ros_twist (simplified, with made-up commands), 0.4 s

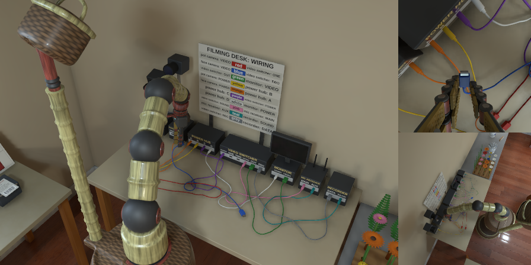R 655 278 973, -8 5 -100, -65 -76 1, 19. Base. Camera -595 -626 2271, 66 41 -63, 52 -85 -1

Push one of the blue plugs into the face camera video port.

twist: {linear: {x: 0.073, y: 0.208, z: -0.057}, angular: {x: -0.01, y: -0.05, z: 1.26}}
gripper: {position: 0.000}
cmd_vel: {linear: {x: 0.000, y: 0.000}, angular: {z: 0.000}}
